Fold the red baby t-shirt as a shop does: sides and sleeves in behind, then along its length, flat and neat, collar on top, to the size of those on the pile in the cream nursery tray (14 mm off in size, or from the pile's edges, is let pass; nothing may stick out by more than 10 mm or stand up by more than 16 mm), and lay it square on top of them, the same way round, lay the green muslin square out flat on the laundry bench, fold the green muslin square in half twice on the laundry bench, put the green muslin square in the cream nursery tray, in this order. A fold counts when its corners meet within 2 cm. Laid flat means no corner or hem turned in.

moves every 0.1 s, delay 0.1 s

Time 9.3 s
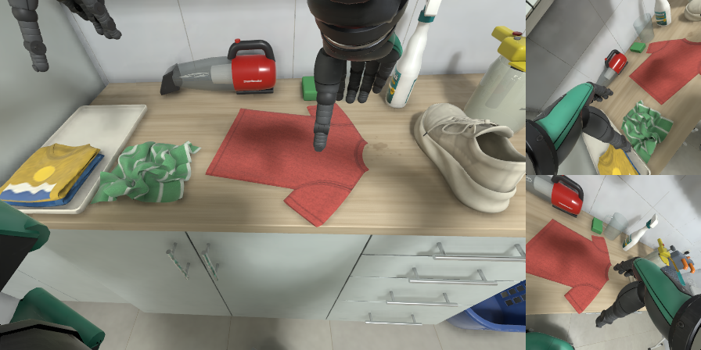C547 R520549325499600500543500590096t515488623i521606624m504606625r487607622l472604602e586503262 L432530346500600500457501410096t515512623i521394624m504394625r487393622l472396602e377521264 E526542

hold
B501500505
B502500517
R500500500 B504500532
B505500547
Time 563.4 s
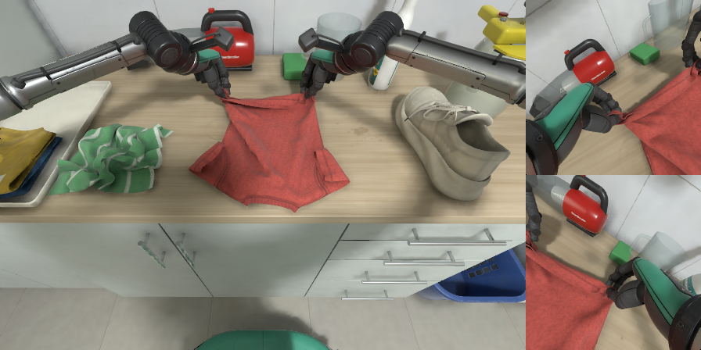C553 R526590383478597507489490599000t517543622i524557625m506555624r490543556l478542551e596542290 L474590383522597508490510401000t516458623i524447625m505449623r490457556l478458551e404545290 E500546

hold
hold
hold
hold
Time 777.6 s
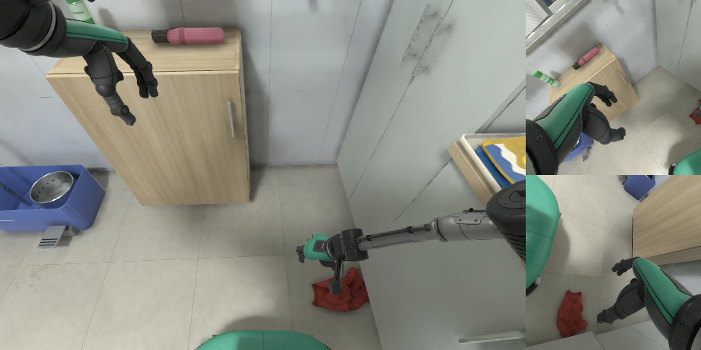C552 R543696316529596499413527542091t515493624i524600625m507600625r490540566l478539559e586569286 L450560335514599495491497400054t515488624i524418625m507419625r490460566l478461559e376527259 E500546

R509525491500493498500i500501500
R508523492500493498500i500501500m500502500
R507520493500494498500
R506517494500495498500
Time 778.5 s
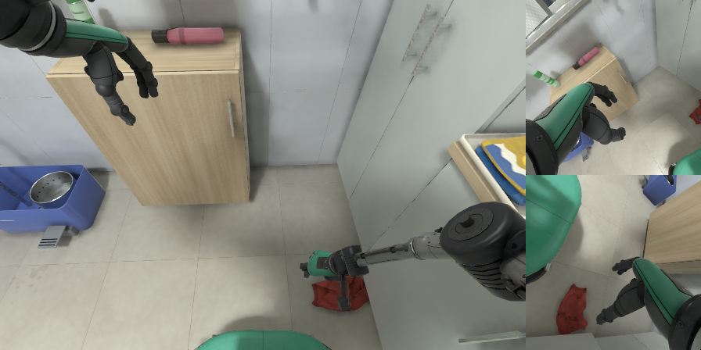C552 R548710312533594503410531530095t515492624i524602625m506602625r490540566l478539559e575579283 L450560335514599495491497400054t515488624i524418625m507419625r490460566l478461559e376527259 E500546

R500502500 L500503500e500506501
R500507499e502508500 L500508500e500513502
R500513498e505513501 L500513500e500519503
R500517499e507518503 L500516501e499524504
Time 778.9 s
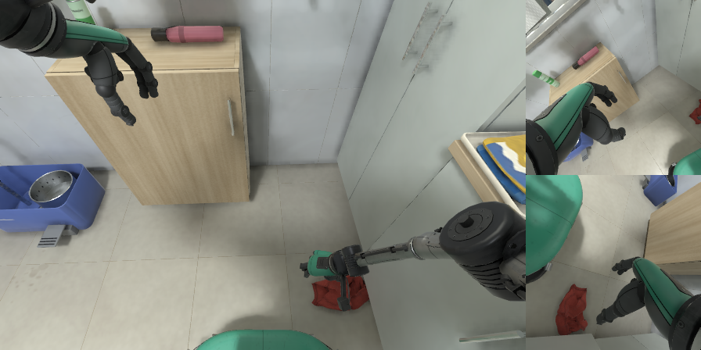C553 R548711311533594504409531529095t515492624i524602625m506602625r490540566l478539559e575580283 L450560334514599495491497400054t515488624i524418625m507419625r490460566l478461559e376529259 E500546

R500521499e508522504 L500521501499500500500e499529505
R500524500e506525503 L500525501e499531505
R500526500e504527502 L500527501e499530504
R500525499499500500500e505526502 L500525500e499528504
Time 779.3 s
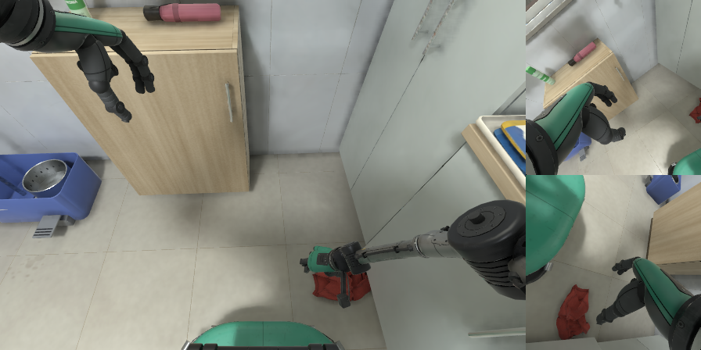C555 R548711306533594503410531529095t515492624i524602625m506602625r490540566l478539559e577579280 L450560330514599494491496400054t515488624i524418625m507419625r490460566l478461559e376531256 E500546

R500522499e509524502 L500521499e499527504
R500520499e511523502 L500520500e499526504
R500519500e512522503 L500519500e499524505
R500520500e512523503 L500520500e499525505
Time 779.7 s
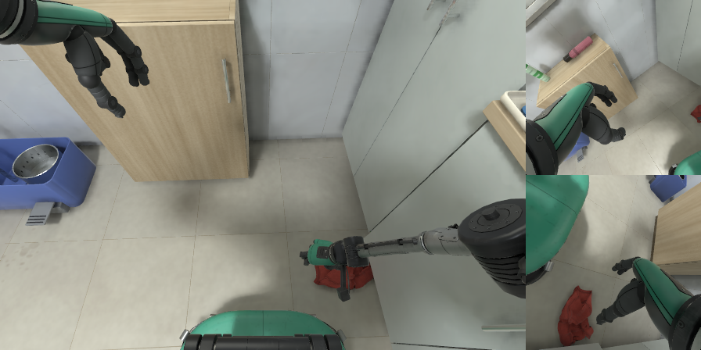C558 R548710301533594502410531529095t515492624i524602625m506602625r490540566l478539559e581579276 L450560326514599495491496400054t515488624i524418625m507419625r490460566l478461559e375532253 E500546

R500521500e511525502 L500521500e499527505
R500520500e511524502 L500520500e499526505
R500520500e511524501 L500520500499500500500e499525505
R499520499e511525501 L500520500e499525506
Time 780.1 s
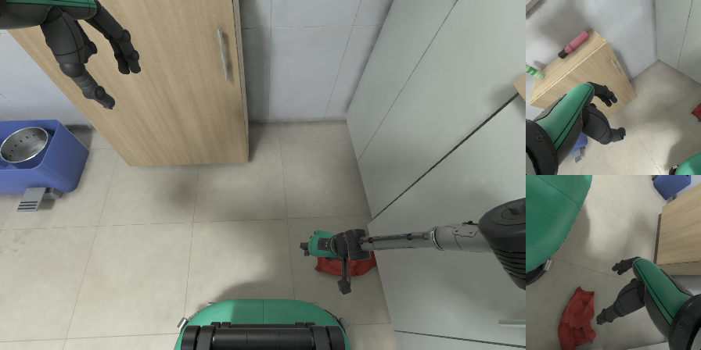C561 R548707295533594502410531529095t515492624i524602625m506602625r490540566l478539559e585578271 L450557320514599494491496401054t515488624i524418625m507419625r490460566l478461559e375531249 E500546

R500521499e511525501 L500521500e499526505
R500519500e512525501 L500519500e499526505
R500519500e512525500 L500519500e499526505
R500520500e511526500 L500520500e499526505
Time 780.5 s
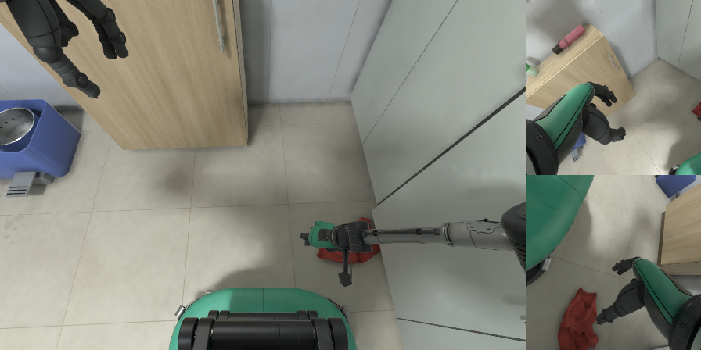C565 R548704289533594502410531529095t515492624i524602625m506602625r490540566l478539559e590576266 L450554314514599494491495401054t515488624i524418625m507419625r490460566l478461559e374530246 E500546

R500520500e511526500 L500520500e499526505
R500519501e511525500 L500519500e499526506
R501519501e511525499 L500519500e499526506
R500519501e511526499 L500519499e499526506
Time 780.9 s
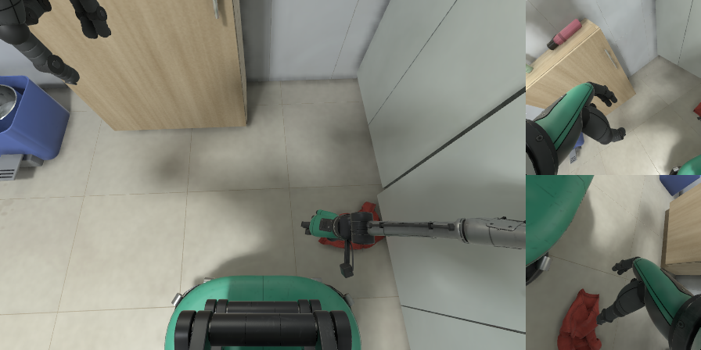C569 R548699283533594502410531529095t515492624i524602625m506602625r490540566l478539559e595574260 L450549308514599494491495401054t515488624i524418625m507419625r490460566l478461559e374528242 E500546

R500520501e511527498 L500519499e499527506
R500519502501500500500e511527497 L500518500e499527506
R500516502e512526496 L500516500501500500500e499527507
R500513502e513524496 L500512499e500528510
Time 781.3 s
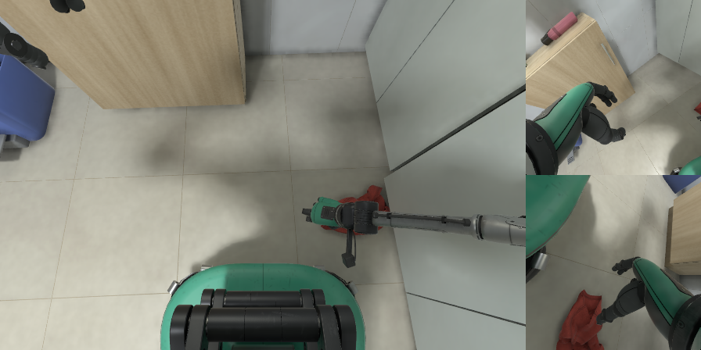C573 R548694277533594502410531529095t515492624i524602625m506602625r490540566l478539559e600572252 L450543302514599494491495401054t515488624i524418625m507419625r490460566l478461559e373525238 E500546

R500509502501500500500e511519495 L500508498e500524510
R500504503e506511494 L500503499500500500500e501514507
R500500502e502504495 L500500499e500505502
R500500500e499501498 L500500499500500500500e500501500
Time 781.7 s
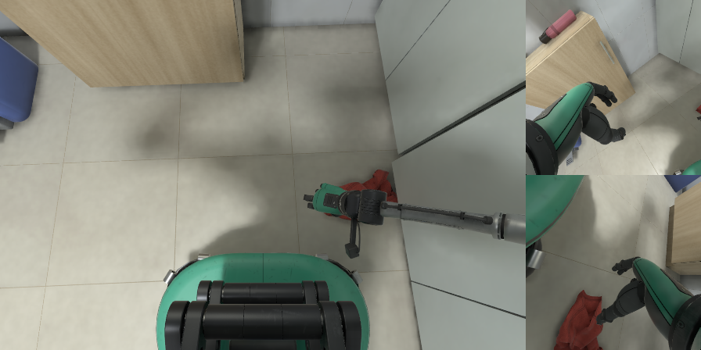C577 R548686273533594503410531530095t515492624i524602625m506602625r490540566l478539559e605569245 L450536296514599495491497400054t515488624i524418625m507419625r490460566l478461559e373524237 E500546

hold
hold
R500501499
hold
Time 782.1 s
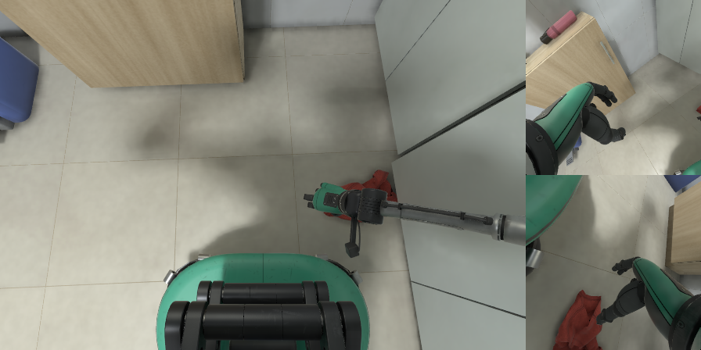C576 R548687273533594504410531530095t515492624i524602625m506602625r490540566l478539559e604569245 L450536296514599495491497400054t515488624i524418625m507419625r490460566l478461559e373524237 E500546

R497500501501501501500
R491500505501502502500
R485500509501504503500
R481499514502506504500e491512493
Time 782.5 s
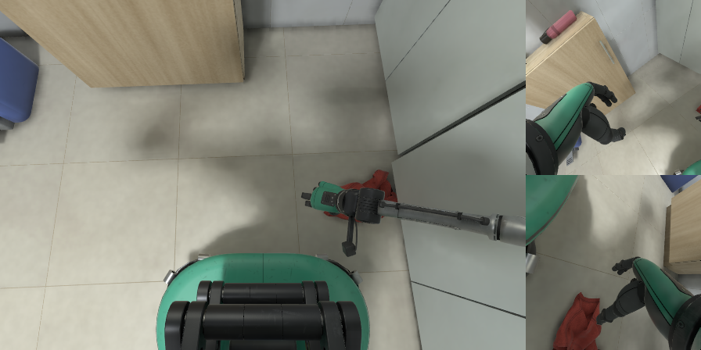C576 R545686275531595504410529532095t515492624i524602625m506602625r490540566l478539559e604570245 L450536296514599495491497400054t515488624i524418625m507419625r490460566l478461559e373524237 E500546

R477499515503508505500e489515488
R475499517503510506500e487517487
R475498520503512506500e485518486
R478499520502515507500e483519482
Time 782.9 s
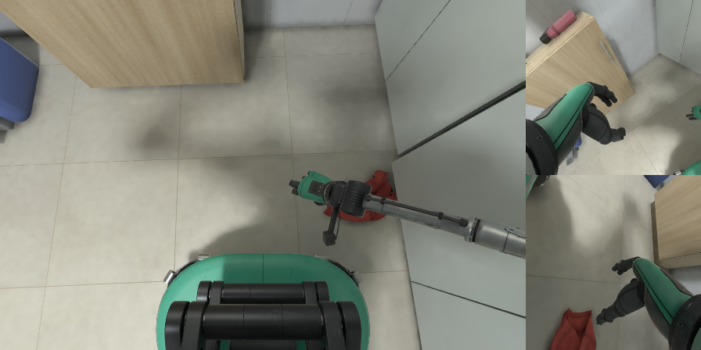C576 R535686282524597503413520545095t515492624i524602625m506602625r490540566l478539559e599575241 L450536296514599495491497400054t515488624i524418625m507419625r490460566l478461559e373524237 E500546

R484500520501517507500e482518479
R491502517501519506500e481518476
R499505512500522505500e480517472
R509510506498523504500e480515469
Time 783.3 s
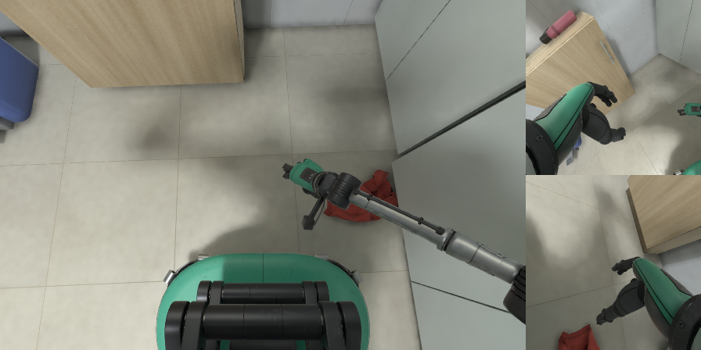C576 R528686290515599499427512567095t515492624i524602625m506602625r490540566l478539559e592583233 L450536296514599495491497400054t515488624i524418625m507419625r490460566l478461559e373524237 E500546

R518513500496524503500e479513468
R525517491494525502500e480510467
R531520482494524501500e481508467
R536522474493523500500e482505467
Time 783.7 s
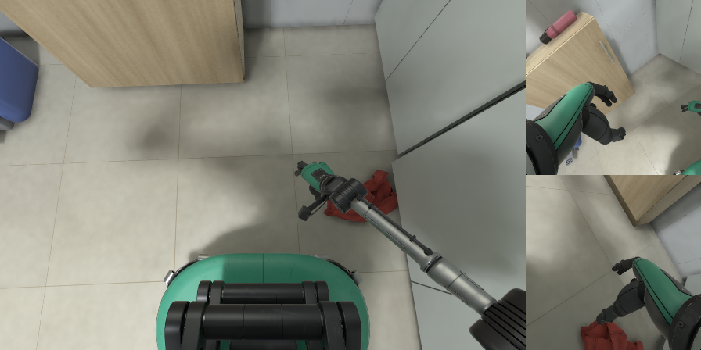C576 R537693288507599487455515588095t515492624i524602625m506602625r490540566l478539559e583589220 L450536296514599495491497400054t515488624i524418625m507419625r490460566l478461559e373524237 E500546

R537523467492522499500e482503469
R535521463492520498500e484501472
R532518462492517497500e486500476
R528515465493514497500e488499480
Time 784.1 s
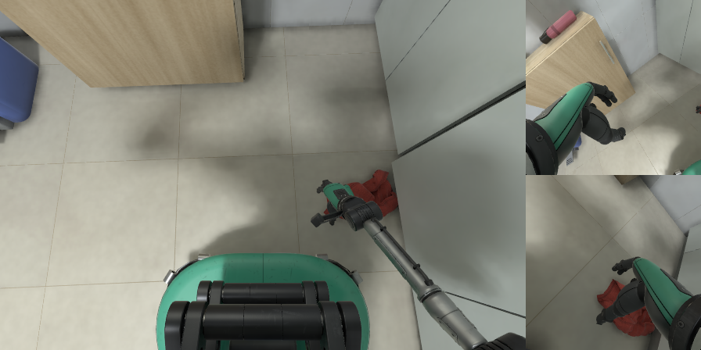C576 R552702273502596473485527595095t515492624i524602625m506602625r490540566l478539559e576590207 L450536296514599495491497400054t515488624i524418625m507419625r490460566l478461559e373524237 E500546

R521511471495511498500e491498485
R514507478496508498500e494499489
R508504488e496499494
R503502495
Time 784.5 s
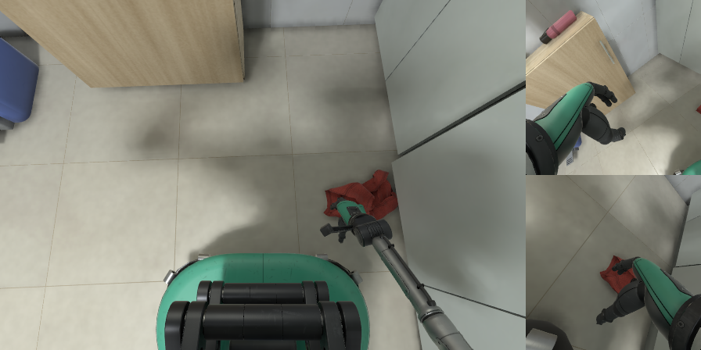C576 R560706261500594466500534594095t515492624i524602625m506602625r490540566l478539559e573589200 L450536296514599495491497400054t515488624i524418625m507419625r490460566l478461559e373524237 E500546

R501500500500500500500
hold
R500499501
B501499501
